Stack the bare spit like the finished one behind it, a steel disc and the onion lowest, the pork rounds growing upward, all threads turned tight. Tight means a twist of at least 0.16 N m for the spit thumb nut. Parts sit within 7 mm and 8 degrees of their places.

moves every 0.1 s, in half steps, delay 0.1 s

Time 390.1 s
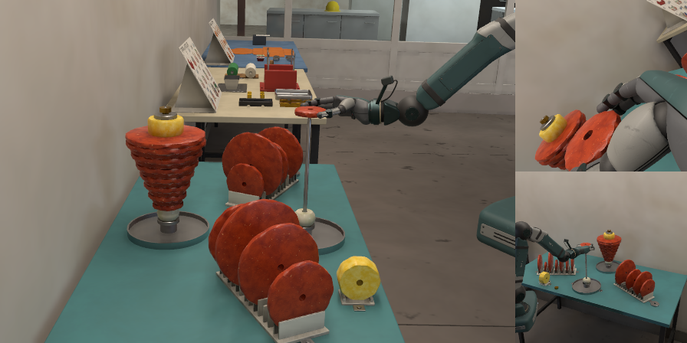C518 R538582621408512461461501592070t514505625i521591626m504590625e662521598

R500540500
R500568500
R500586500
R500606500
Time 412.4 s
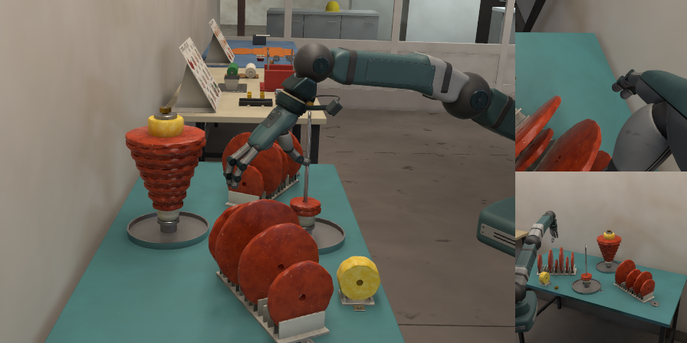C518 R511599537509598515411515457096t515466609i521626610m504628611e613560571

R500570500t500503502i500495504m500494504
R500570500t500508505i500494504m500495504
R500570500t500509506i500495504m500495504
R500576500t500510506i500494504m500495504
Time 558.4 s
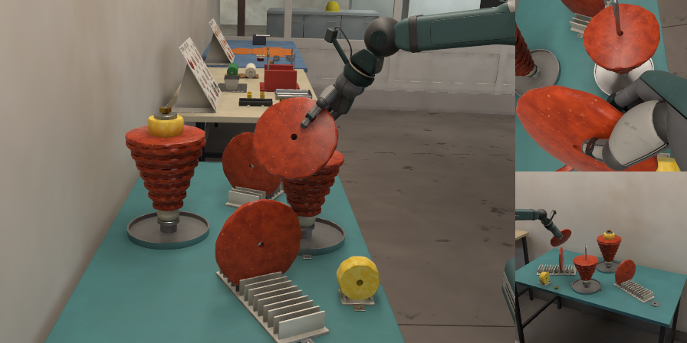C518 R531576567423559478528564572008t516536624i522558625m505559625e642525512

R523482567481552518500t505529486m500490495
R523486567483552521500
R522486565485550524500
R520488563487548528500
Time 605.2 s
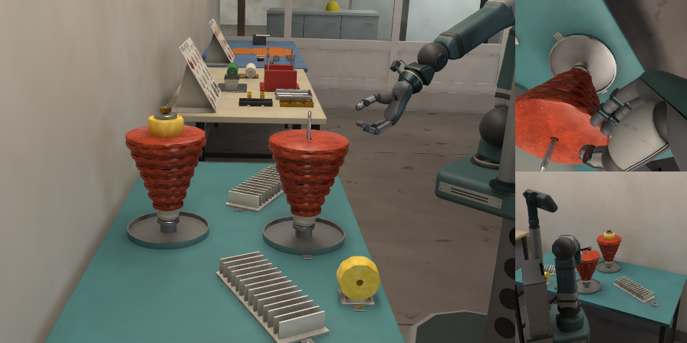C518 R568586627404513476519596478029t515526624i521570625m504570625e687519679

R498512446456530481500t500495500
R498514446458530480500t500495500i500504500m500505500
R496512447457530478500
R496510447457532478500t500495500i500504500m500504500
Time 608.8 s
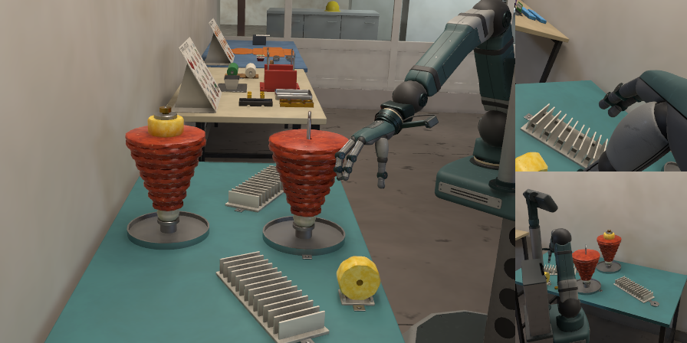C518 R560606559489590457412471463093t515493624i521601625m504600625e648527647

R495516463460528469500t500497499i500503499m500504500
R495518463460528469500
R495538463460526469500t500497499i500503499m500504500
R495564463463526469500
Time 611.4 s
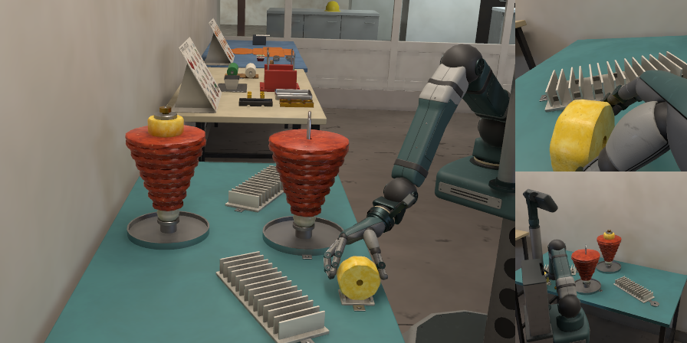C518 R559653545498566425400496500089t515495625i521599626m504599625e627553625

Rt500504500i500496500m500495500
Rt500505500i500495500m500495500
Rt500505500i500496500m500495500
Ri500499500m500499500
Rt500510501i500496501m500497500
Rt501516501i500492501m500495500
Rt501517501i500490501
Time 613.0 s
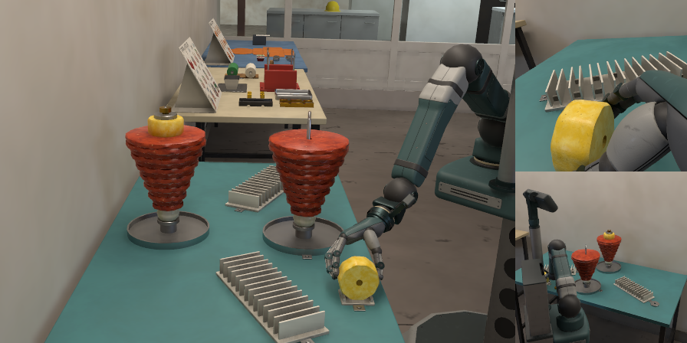C518 R559653545498566425400496500078t515502625i521594626m504594625e627553625

hold
R500470500
R499436503
R499398513506498506500
R494378528515492512500
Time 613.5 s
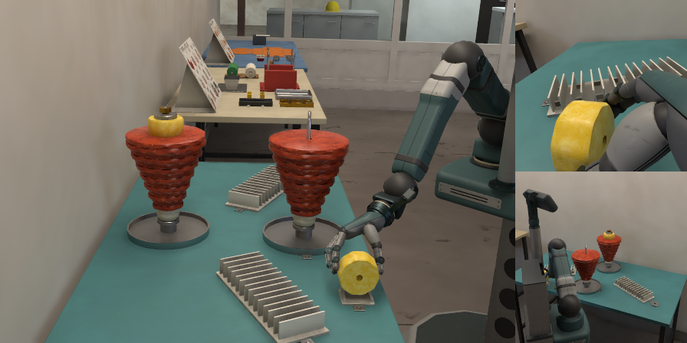C518 R558648545498566425400496500078t515501625i522594626m504594625e629549627

R486372548526486521500
R481382565536482529500
R479390574543480532500
R479394577545478532500
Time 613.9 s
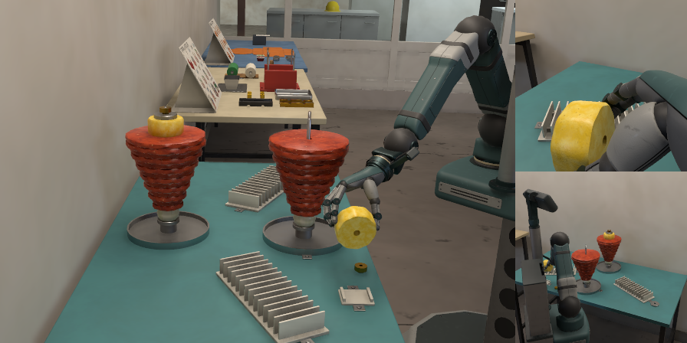C518 R556624555494577436402484490078t514501625i522594626m504594625e638535639

R480394575545478532500
R479394577544476531500t502516500m499493500
R479394577546476529500
R479396577546476529500
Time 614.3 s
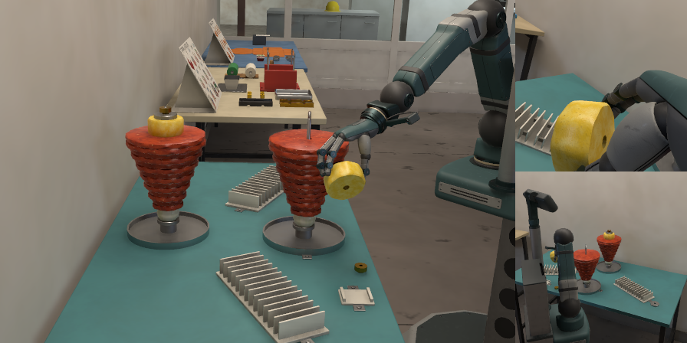C518 R551603571483591461411469467078t515501625i522593626m504594625e647526652

R477396578547476527500
R477398578547476527500
R477398578548474526500
R478398579547474524500
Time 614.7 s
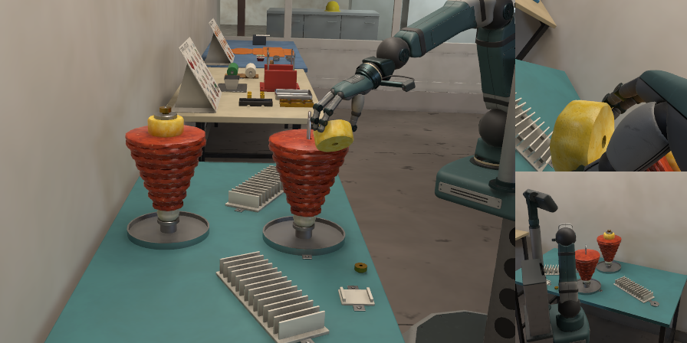C518 R546582588469594488425468442077t516501625i521593626m503594625e655522660

R478398579549474523500
R478400579549474523500
R478408579549474520500
R480424578547476519500
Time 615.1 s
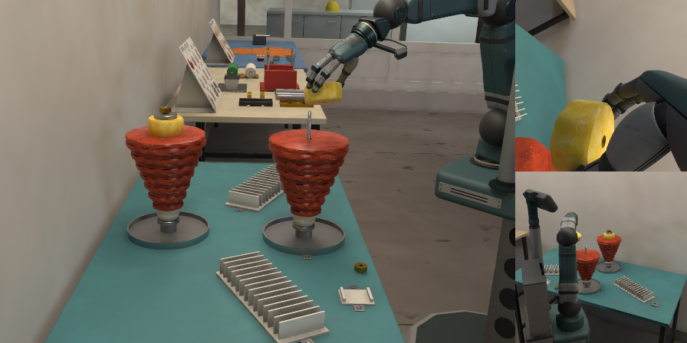C518 R542562604454588512442481421077t516501625i521593626m503593625e658520664

R483478564539480515500t499516501m501494500
R488536547527486511500
R491572526515492504500
R496574512t498516500
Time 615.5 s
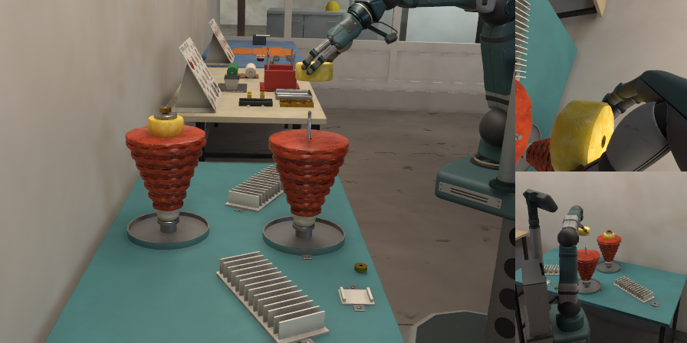C518 R538556617442577527456498410077t516501625i522593626m504594625e659520666

R499568506
R501556502500500500500
R501532502
hold
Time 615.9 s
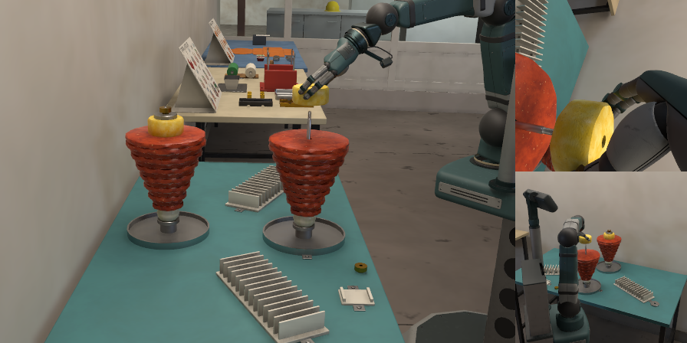C518 R537570619441576529457500410077t516501625i522593626m504594625e659520666

R502500499
hold
hold
R501498502
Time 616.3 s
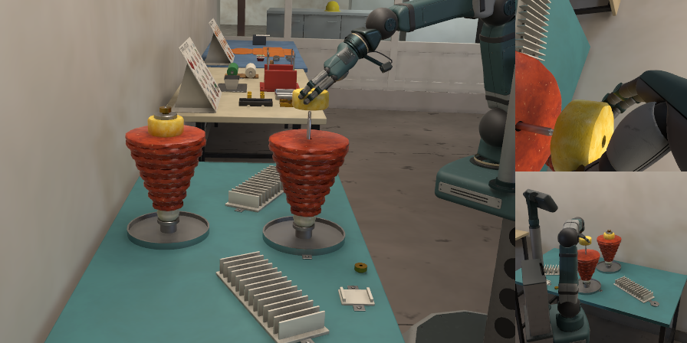C518 R537572619441576528457500410077t515502625i522593626m504594625e659520666

hold
hold
R501498502
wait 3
R501502502
R501504502498500501500
R501508502497502502500
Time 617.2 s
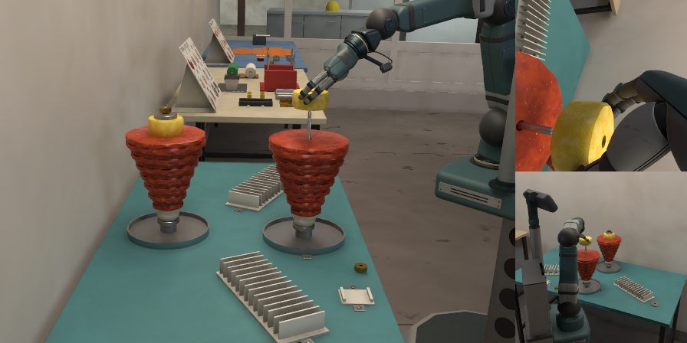C518 R537572619441576529456500410077t515502625i522593626m504594625e659520666

R501508502
R501508502
R501508502
R500508500
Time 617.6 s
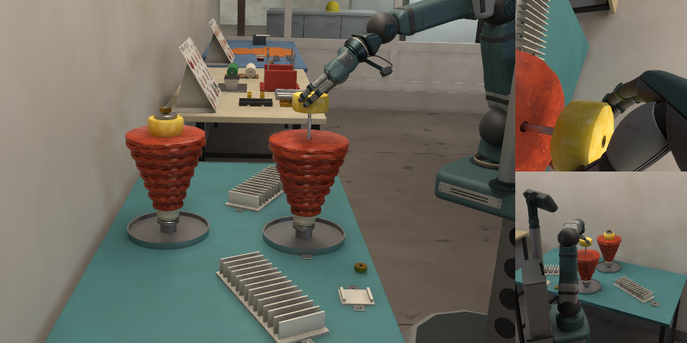C518 R537574619441576528456499410077t515502625i522593626m504594625e659520666

R500508500
R500510500
R503510501
R503508501
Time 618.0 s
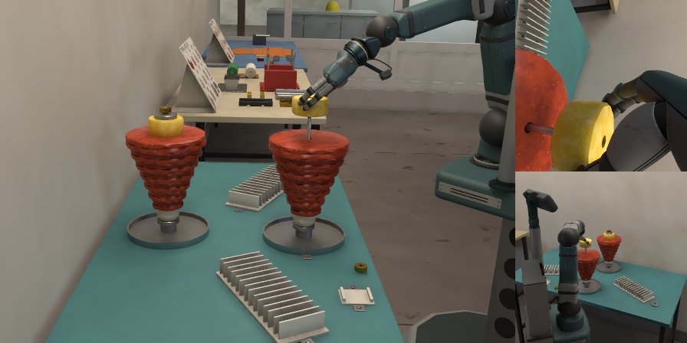C518 R537576619441576528456499410077t515502625i522593626m504594625e659520666

hold
R500498500
hold
hold
R500518500
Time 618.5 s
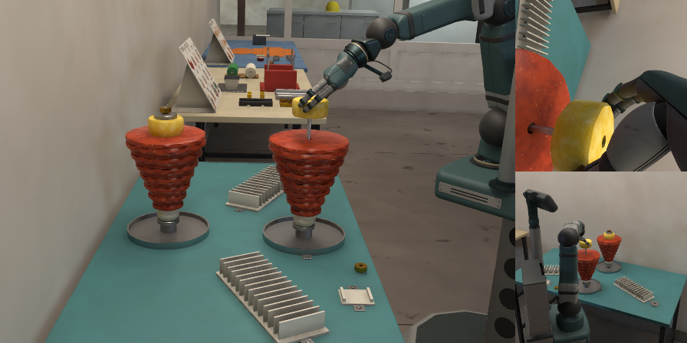C518 R537577619441576528456499410077t515502625i522593626m504594625e659520666

R500538500
R500554500
R501556502
R501550502
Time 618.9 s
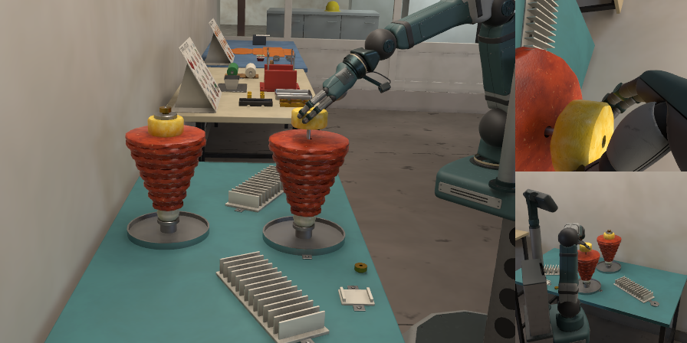C518 R537586619441576528456499410077t515502625i522593626m504594625e657521665

R500538500t499512501i499493501m500495500
R500520500t500504500i500497500m500498500
Rt500499500i500501500m500501500
R503500501t500497500i500503500m500503500
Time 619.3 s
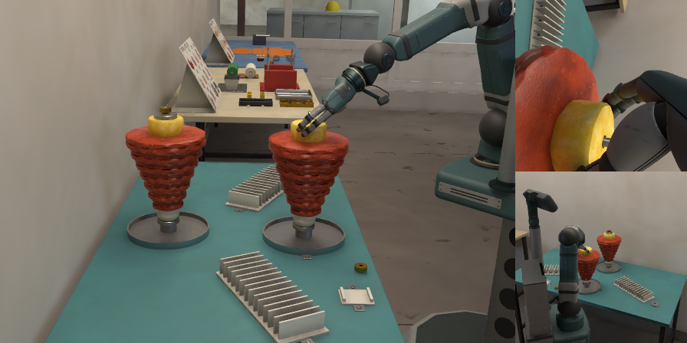C518 R537592619441575528456499410079t515500625i522594626m504594625e655521664

Rt500496500i500505500m500505500
Rt500493500i500507500m500507500
Ri500504500
Ri499502500m500503500
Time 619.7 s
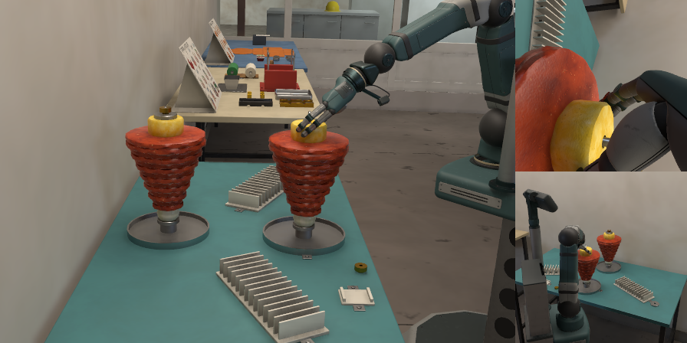C518 R537592619441575528456499410094t515493624i522602625m504601626e655521664

hold
hold
R521484491497498499500t500498499i500502499m500502500
R541464482494498499500t500495498i500505498m500505499
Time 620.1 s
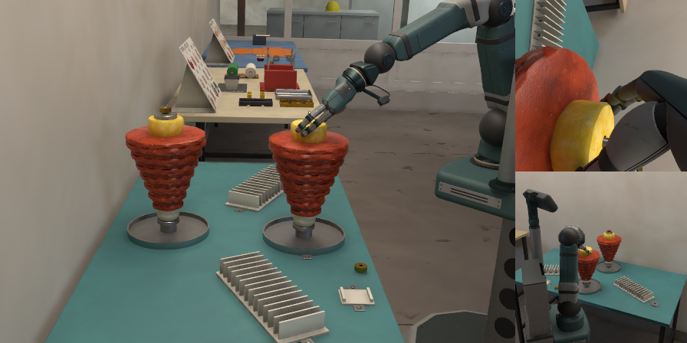C518 R538592619441576528456499410095t515492624i521602626m504602625e655521664

R552436477494496499500
R546414482496496498500t500497499
R526392499498500497500m500501500
R508388526498506497500t500501501i500502499m500498501
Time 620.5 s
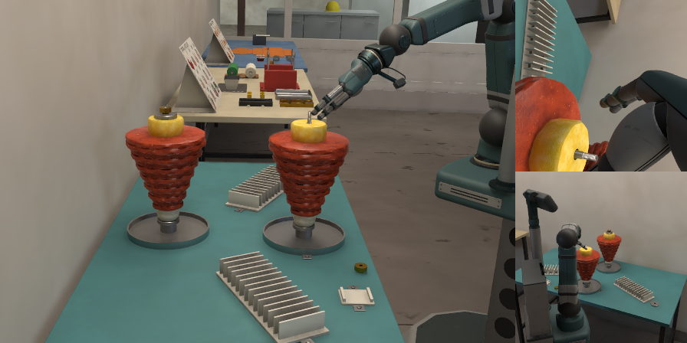C518 R547578615441577524458496409096t515487623i521602625m504607625e664519668

R494432567498516497500m500498501
R487494600498524497500t500503501i500501499m500497500
R487542617497528495500t500502501
R485566618498528497500t500503501i500502499m500498500
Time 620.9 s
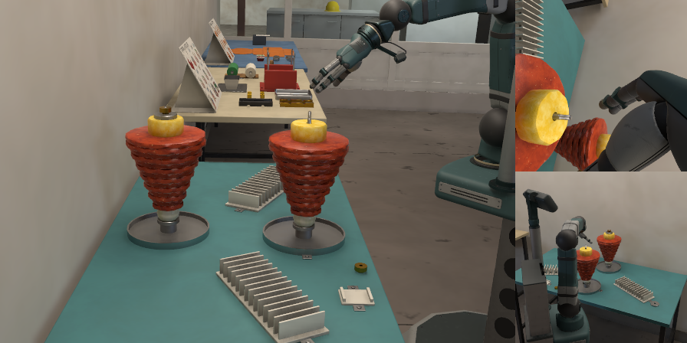C518 R546568630446579529447495415096t515489623i521600626m504604625e669518671

R485576618498528497500
R485578618498528497500t500501500m500499500
R486578620498528497500t500504501i500502499m500497500
R488578619498528497500t500502500
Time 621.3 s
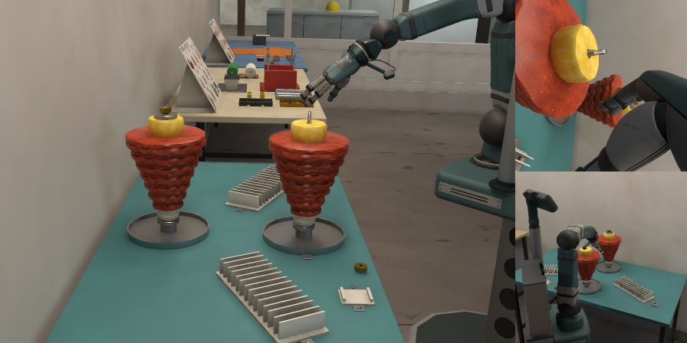C518 R544583653455581537432495427094t515491624i521598627m504603625e670518672

R486578620496528498500t500504501i500504499m500499500
R485578618496528498500t500508502i500501500m500498501
R486578620496528498500t500501500i501502499m500498500
R486578620496528498500t500501499i501501499m500497500
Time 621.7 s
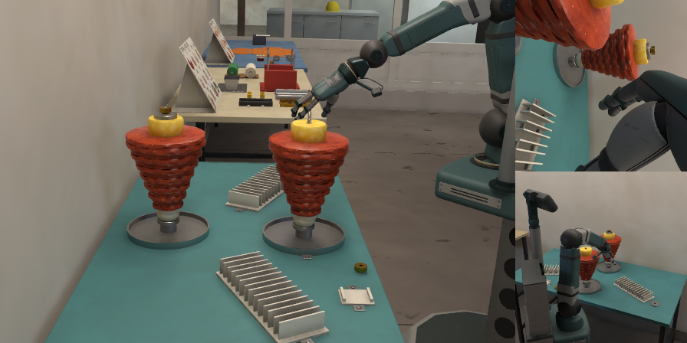C518 R541598676464583543419495442088t515497626i521599626m504600626e664519673

R487580621496528498500
R487580621498528497500t500500499i500503498m500498500
R489578620496526498500i500504498m500498500
R488576619497526499500t500501500i500506498m499500500
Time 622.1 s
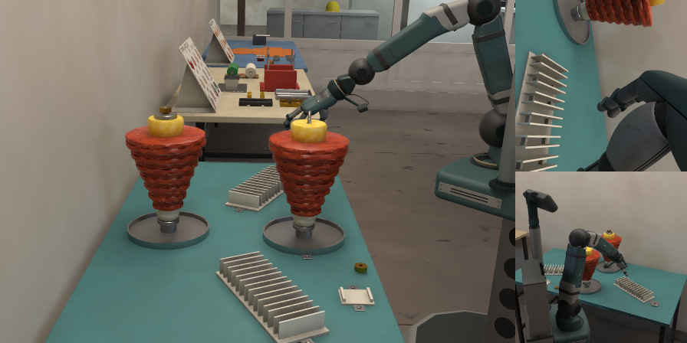C518 R539616702476585546408495461084t515497624i521595627m504597625e649522678

R489578620497526499500t500506501i500505499m500499500
R489578620497524499500t500503500i500505498m500497500
R488578619496524498500t500502500i500502499m500499500
R488578619497524499500t500506500m500498500
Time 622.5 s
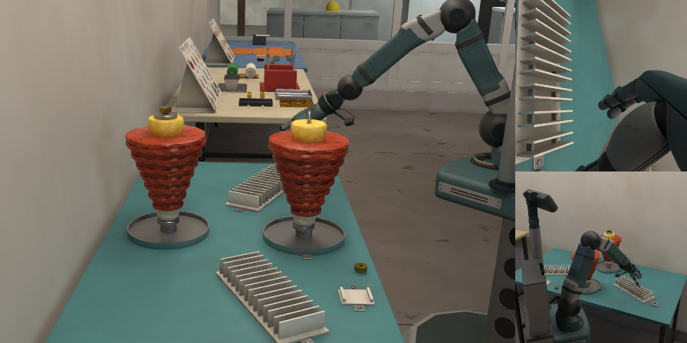C518 R537630722484587547403495476082t515501625i521599626m504595625e639527685

R488578619497524499500t500501500i500497499m500497500
R489578610497520499500
R494570578498514501500t500498500i500497500m500498500
R497562543498508501500t499500500i500500501
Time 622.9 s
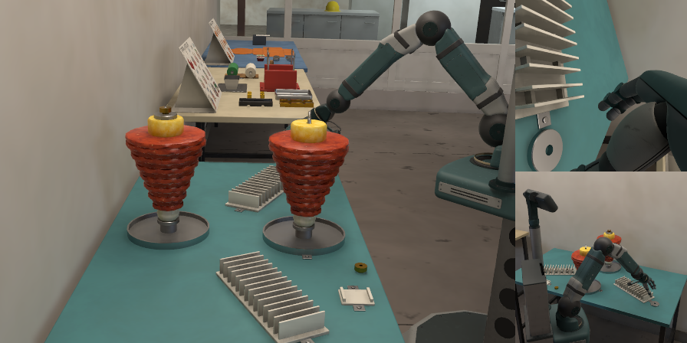C518 R535645744492588547400496491077t515502625i521596625m504593625e627537696

R499536517t500499500i500497500
hold
R501502502
hold
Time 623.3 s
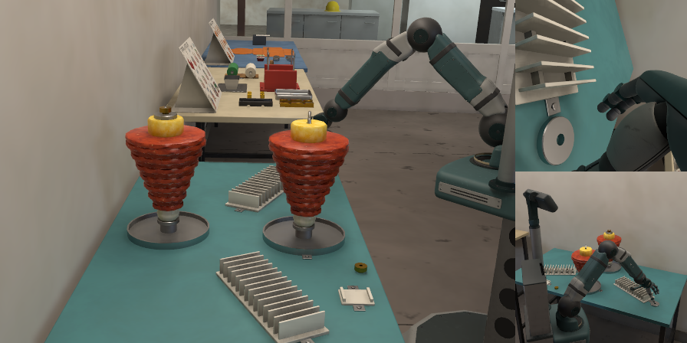C518 R535651748493588546400495494076t515502625i521593625m504593625e623542700

hold
hold
hold
R502500499
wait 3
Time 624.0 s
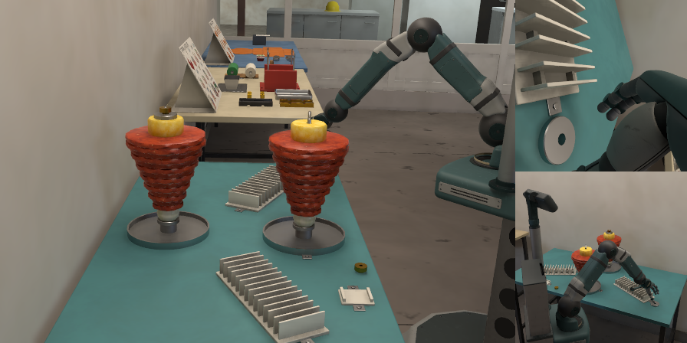C518 R535652747493588546400495494076t515501625i521593625m504593625e623542700

R500522500i500499500
R498544501
R498552501t500504500i500496500m500498500
R498542501i500496500m500495500
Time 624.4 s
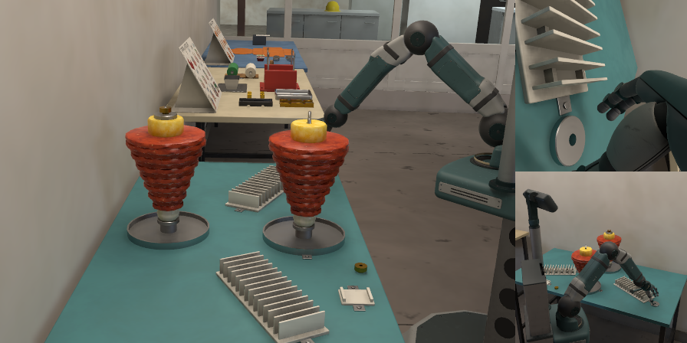C518 R534657747493588546400496494076t515501625i521592625m504593625e621545701

R500532500
R500528500t500504500i500496500m500498500
R500516500t500499500i500499500
Rt501505500i500496500m500498500
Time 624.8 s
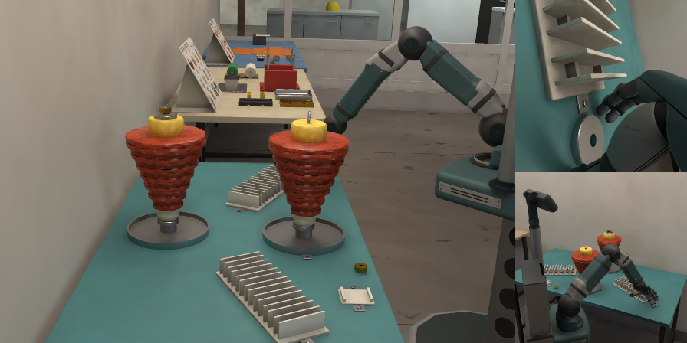C518 R534663748493588546400495493068t514505624i521587625m504588625e617549703

Rt501500500i500501500m500499500
Rt502500500
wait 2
Rt502505500i500495500m500495500
hold
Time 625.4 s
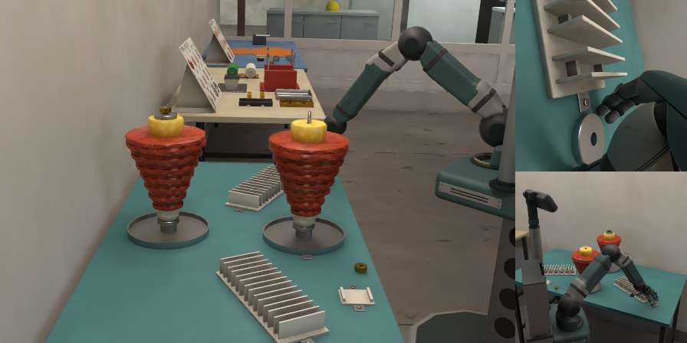C518 R535663748493588546400496494066t514506624i521588625m504587625e617549703

Rt501505500i500495500m500495500
Rt501505500i500495500m500495500
Rt502505500i500495500m500495500
Rt502505500i501495500m500495500
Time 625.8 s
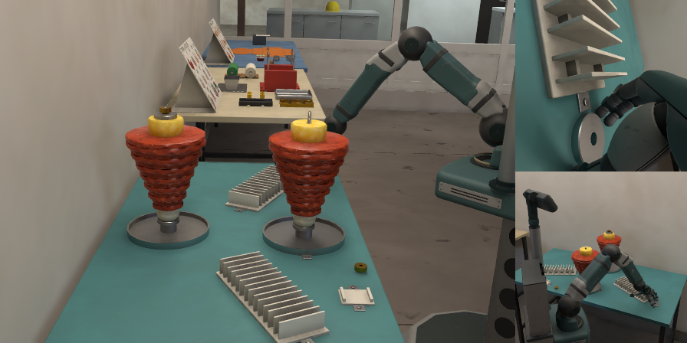C518 R535663748493588547400495494058t513509624i520583625m504581625e617549703

Rt502505500i501495500m500495500
Rt502505500i501495500m500495500
Rt502500500i501500500m500495500
Rm500495500
Rm500494500
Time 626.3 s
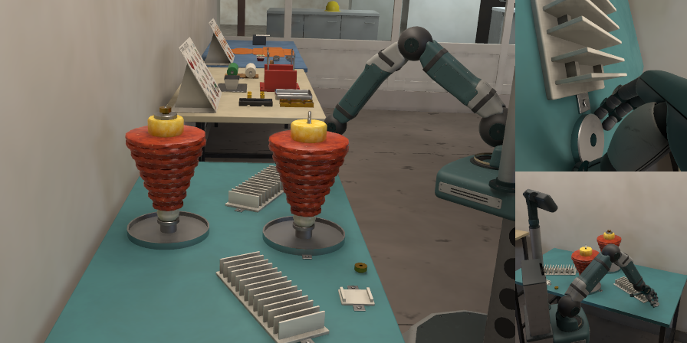C518 R534663748492588547400495494052t513511624i521580625m504575626e617549703

hold
Rm500494499
Rt501505500i500498500m501498499
Rt501510500i500495500m501497499
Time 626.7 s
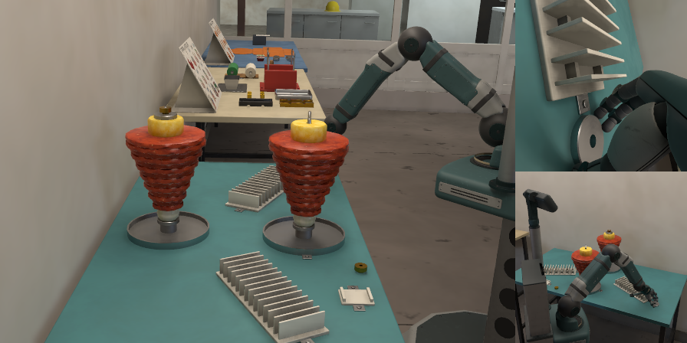C518 R534663748492588547400495493053t514509624i521581625m503573626e617549703

Rt502512500i500493500
Rm500496499
Rt502511499m500494498
hold
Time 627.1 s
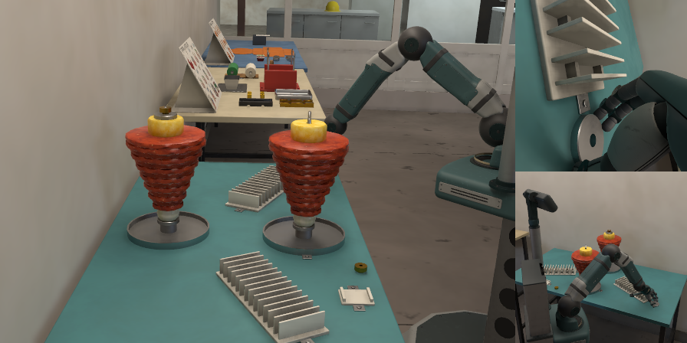C518 R534663748492588547400495493051t514511624i521579626m504574626e617549703

hold
Rt502516499i500491499m501492498
R503506501t502520498i500489499m501491498
hold
Rt502521497i500488498m501490497
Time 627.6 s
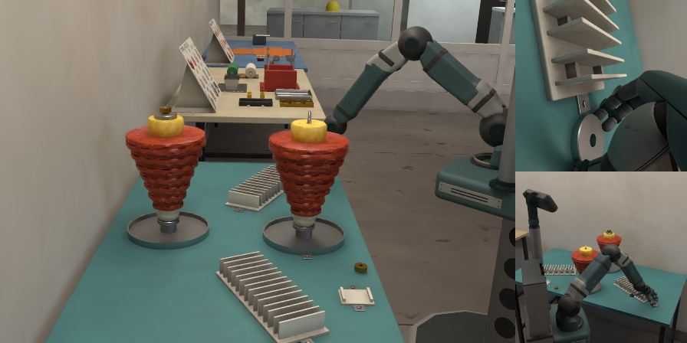C518 R534663747492588547400495494050t514512624i521579626m504574626e617549703

hold
hold
R503480501
R502450499
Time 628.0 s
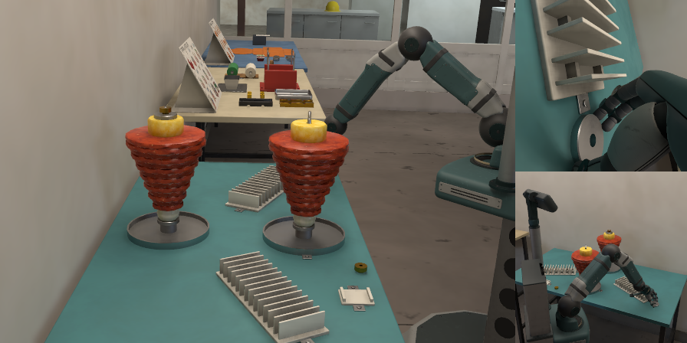C518 R534663747492588547400495494050t514512624i521578625m504574626e617549703

R498408494500498500500
R501384483500496500500
R503378462500494500500
R502388438500490500500
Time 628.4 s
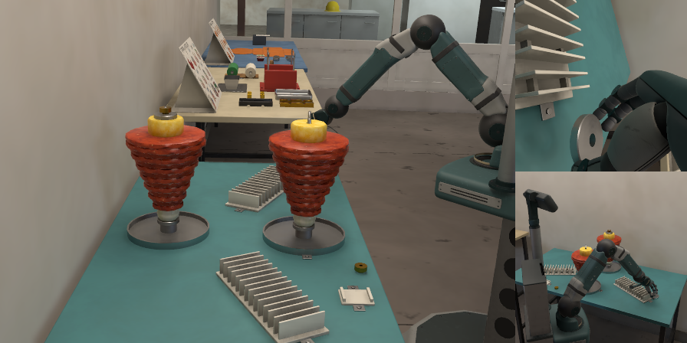C518 R535645745492588547400495492050t514512624i522578625m504574626e624540699

R501406415500486500500
R503422400500482500500
R503432390500480500500
R502436384499480498500
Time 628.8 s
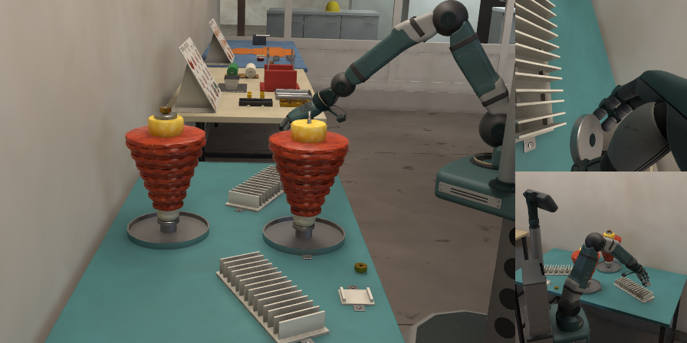C518 R535626728487588546402495481050t515512624i522578625m504574626e636530689

R502440381499478498500
R502440381500478500500
R502440381500478500500
R501440379500478500500
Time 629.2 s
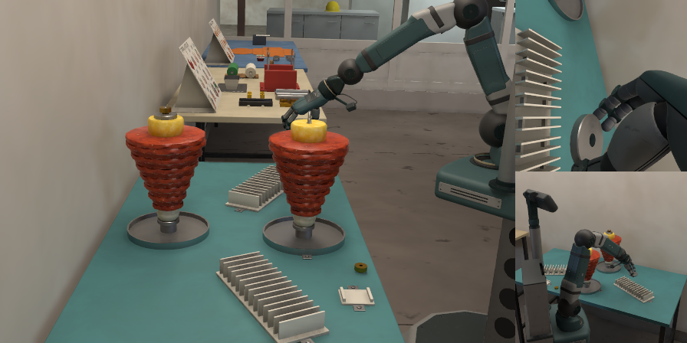C518 R535612701479588543407495465050t515512624i522578625m504574626e648523678

R501442379499476498500
R503440378500476500500
R503440378498476501500
R503440378498476501500
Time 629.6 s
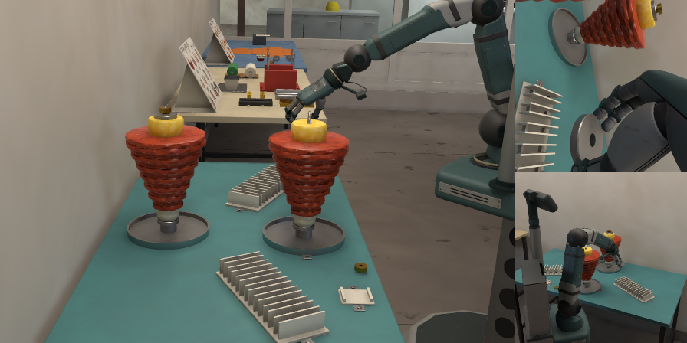C518 R536600678473588539414495450050t515512624i522578625m504574626e655520674

R501440379499476498500
R501438379499476498500
R502438376498476501500
R503440378498476501500
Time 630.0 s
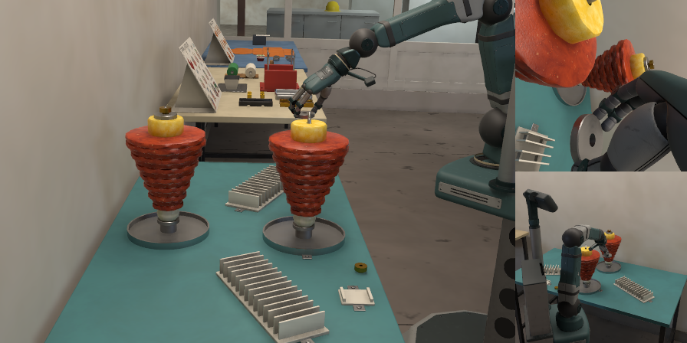C518 R536590657468588535422496438050t515512624i522578625m504574626e658520671

R503440378498476501500
R501440379499478498500
R502442381499478498500
R502448388498480501500
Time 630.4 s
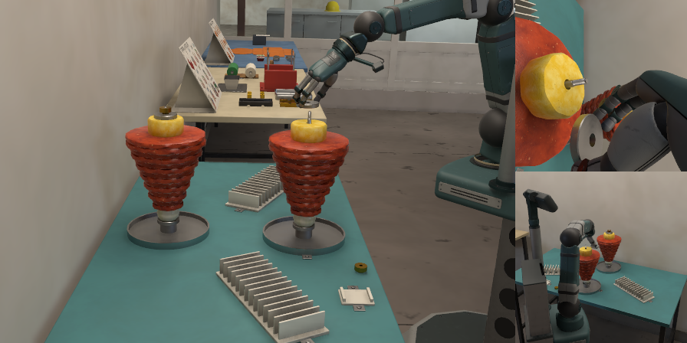C518 R536577634463588529433496426050t515512624i522578625m504574626e657520668

R504480416498486501500
R503510450498492501500
R502518477500496500500
R502508492
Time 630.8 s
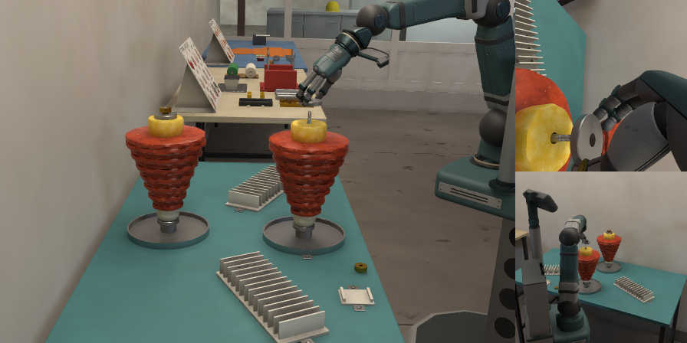C518 R536575619460588525440495421050t515512624i522578625m504574626e654521664

hold
hold
R500500500
R501504502499500503500
R501508502
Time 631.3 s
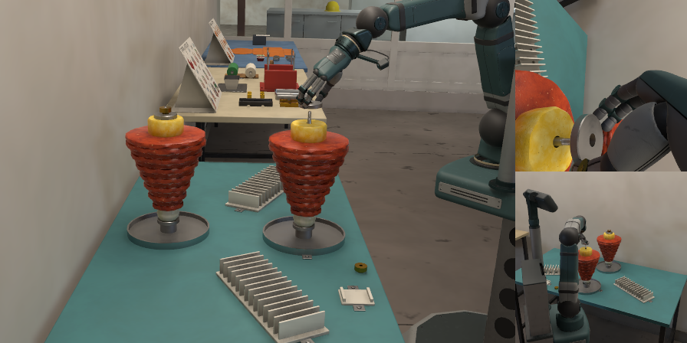C518 R536575618460588525440496420050t515512624i522578625m504574626e654521664

R501508502499500503500
R501510502499500503500
R501510502
R501510502
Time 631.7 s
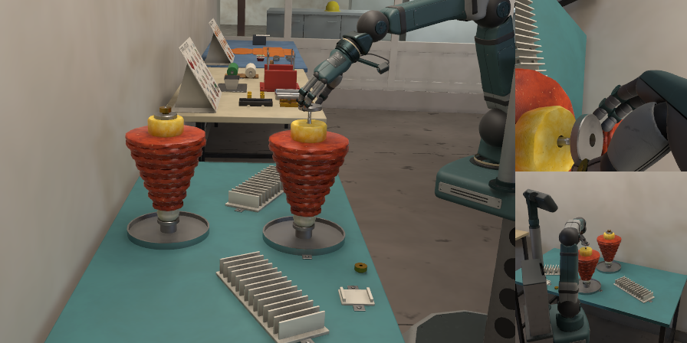C518 R536577619458588525440494420050t515512624i522578625m504574626e654521664

R501510502
R500510500
R500510500
R500510500
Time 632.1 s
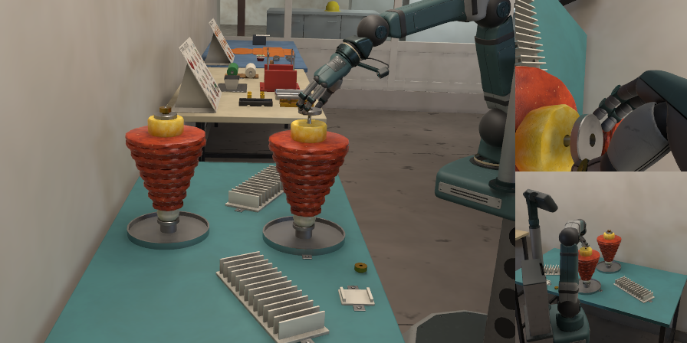C518 R536580619458587525440494420050t515512624i522578625m504574626e654521664

hold
hold
hold
R501508502
